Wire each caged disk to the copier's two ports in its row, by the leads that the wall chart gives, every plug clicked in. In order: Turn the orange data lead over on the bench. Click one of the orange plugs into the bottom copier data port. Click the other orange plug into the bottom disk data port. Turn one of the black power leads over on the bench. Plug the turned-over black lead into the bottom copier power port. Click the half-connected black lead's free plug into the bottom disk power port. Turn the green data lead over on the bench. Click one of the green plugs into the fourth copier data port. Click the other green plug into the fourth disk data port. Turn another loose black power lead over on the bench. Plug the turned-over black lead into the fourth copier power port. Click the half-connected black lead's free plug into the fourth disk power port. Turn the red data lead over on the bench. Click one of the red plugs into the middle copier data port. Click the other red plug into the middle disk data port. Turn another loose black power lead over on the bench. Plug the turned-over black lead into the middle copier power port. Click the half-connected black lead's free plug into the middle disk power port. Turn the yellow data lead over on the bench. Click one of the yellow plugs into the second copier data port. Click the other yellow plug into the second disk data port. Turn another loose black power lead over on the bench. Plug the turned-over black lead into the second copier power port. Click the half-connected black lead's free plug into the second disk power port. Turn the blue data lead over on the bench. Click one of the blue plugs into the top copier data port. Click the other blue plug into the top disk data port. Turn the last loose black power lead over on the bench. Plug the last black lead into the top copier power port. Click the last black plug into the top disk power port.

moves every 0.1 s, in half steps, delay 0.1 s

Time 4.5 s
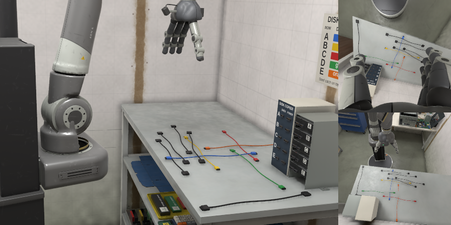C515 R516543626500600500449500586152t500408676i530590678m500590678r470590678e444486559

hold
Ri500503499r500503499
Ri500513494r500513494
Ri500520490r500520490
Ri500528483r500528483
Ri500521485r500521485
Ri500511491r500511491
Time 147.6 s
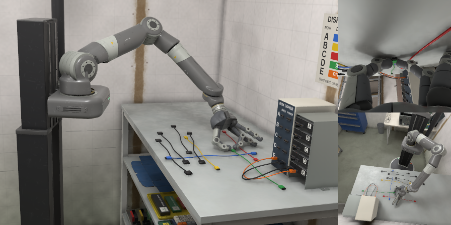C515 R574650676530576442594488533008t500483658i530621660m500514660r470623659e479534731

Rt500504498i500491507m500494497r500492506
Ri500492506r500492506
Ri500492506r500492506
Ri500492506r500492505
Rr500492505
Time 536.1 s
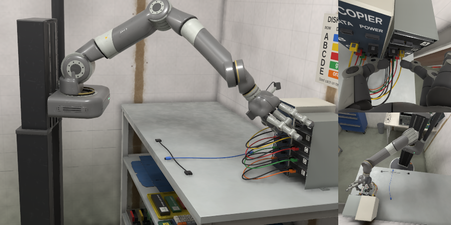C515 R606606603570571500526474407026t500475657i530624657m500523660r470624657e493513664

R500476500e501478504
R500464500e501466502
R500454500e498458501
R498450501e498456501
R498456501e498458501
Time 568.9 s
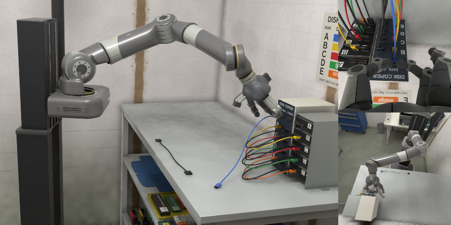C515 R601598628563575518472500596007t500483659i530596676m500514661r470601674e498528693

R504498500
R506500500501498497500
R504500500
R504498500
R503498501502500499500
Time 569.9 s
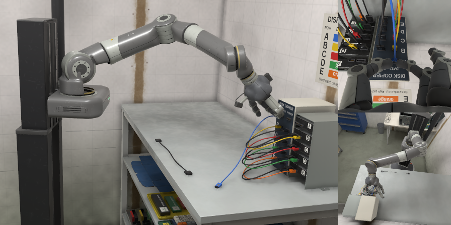C515 R603597628564574520472499596007t500483659i530596676m500514661r470601674e499529691

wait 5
R501500502
hold
R503500503
R505500502
R504500500501500502500
R503500501
R503500501
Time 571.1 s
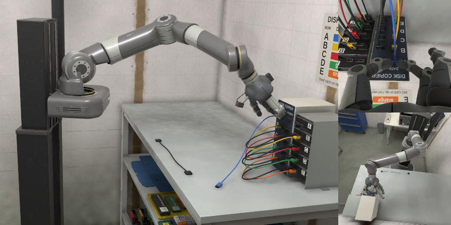C515 R604598629563575520472498596007t500483659i530596676m500514661r470601674e499529691

R503500501
R503500501
hold
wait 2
R503500501
hold
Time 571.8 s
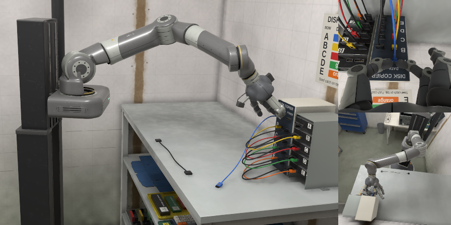C515 R604598629563575520472498596007t500483659i530596676m500514661r470601674e499529691

hold
R503500501
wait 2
Rt500505497m500492496r500503498
Rt500500499m500499500r500501500
Rt500498500m500501500
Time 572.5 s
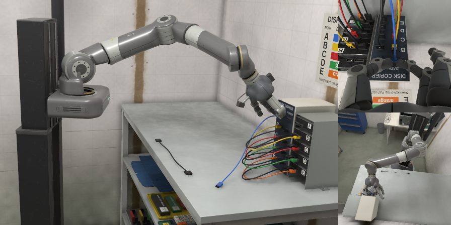C515 R604598629563575520472498596007t500483659i530596676m500514661r470601675e499529691

Rt500497500m500503500
Rt500497500
Rt500498500i500508496m500503500r500507496
Rt500500499i500516491r500513492
Ri500517490
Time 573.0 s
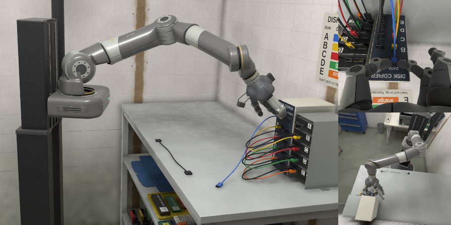C515 R605598629563575520472498596013t500480658i530597675m500516661r470603673e499530691

R495500498i500516489r500508494
R488500496497500499500i500512491m500499499r500505496
R483500496i500509493r500505496
R481500497i500506496r500513489e496498512
R486502497499502498500t500501500i500504497m500497499r500511490e498502512
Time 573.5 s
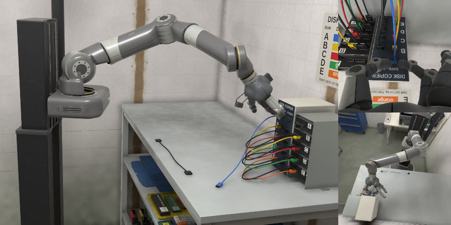C515 R602598629564575519472500596013t500481658i530621660m500517660r470614666e498528693

R496504500t500507496i500498502m500489494r500506495
R500504500500500500500t500502499i500500499m500497499r500505496
R502508499t500508497i500500499m500489495r500502498
R502508499t500500502i500505495m500504503r500504496
R500506500t500502500i500504496m500497500r500501499
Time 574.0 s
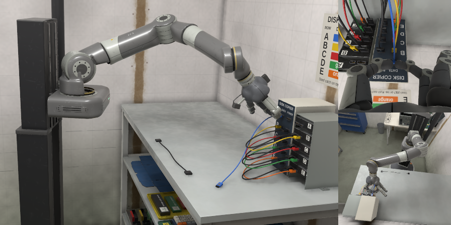C515 R601599628564574519472500596000t500486656i530618663m500508656r470622660e498529693

Rt500498502m500506504r500503498
hold
R503500501i500505496
R508500503
R510500503
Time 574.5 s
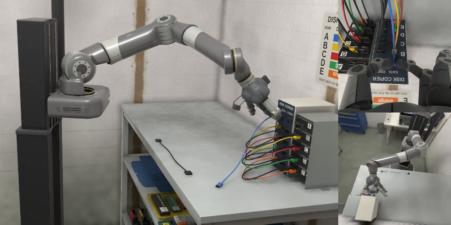C515 R601600628564574519472500596005t500485657i530618663m500513660r470624658e498529693

R509500505i500504496r500502498
R512500508i500503497
R515500509i500503497
R515498511i500505496
R516498513t500498503
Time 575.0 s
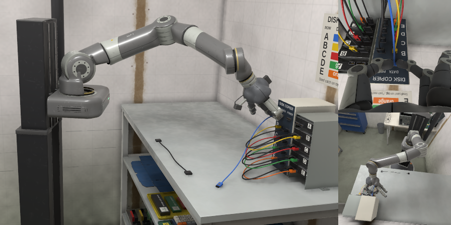C515 R602600628564574518473500596005t500486656i530621660m500514661r470623659e499530693

R517498515i500503498m500499499
Rt500497504
Rt500497505
hold
Rt500497505
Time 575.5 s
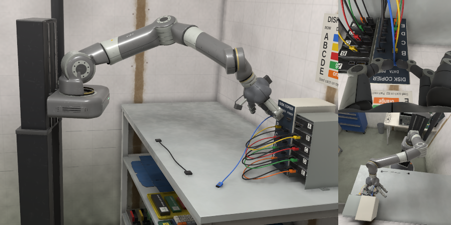C515 R602600628564574518473500596005t500485656i530624658m500514660r470623659e499530693

R517500515t500496505
hold
Rt500496506
R518500517
R518500519t500495506
hold
Rt500495506
hold
Rt500495506
hold
Rt500495506
R518502517
R514502514t500494506
R508504510
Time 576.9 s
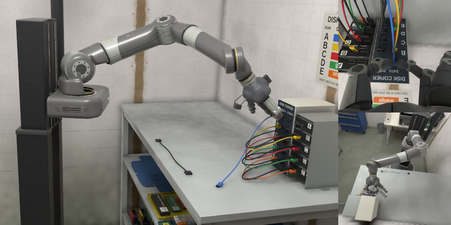C515 R602599629565574518473500596006t500484658i530624658m500514660r470623659e499530693

R500504504
R496498500t500488505m500506501
R491490495m500506500
R488484492t500489502
R489484494t500499497
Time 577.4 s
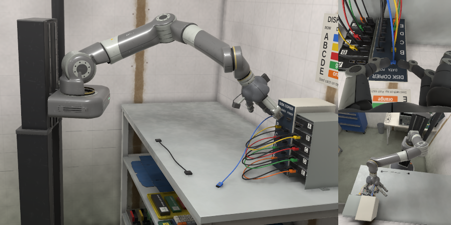C515 R600598628565574519472500596020t500475663i530624658m500518660r470623659e498528693

R494488496t500504495
Rt500506496
R500498500
R499500503
hold
